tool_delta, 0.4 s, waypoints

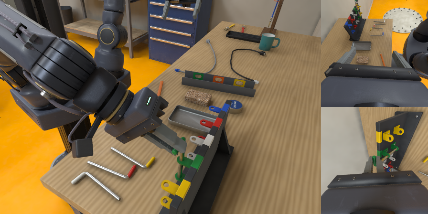R 34 294 260, 76 64 -8, -59 74 33, 10. L 76 220 840, -24 58 -78, -91 15 39, 110. Camera 1378, 1 62 79, 100 -2 0

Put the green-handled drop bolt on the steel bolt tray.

R476434439499499498491 L500500500500500500500
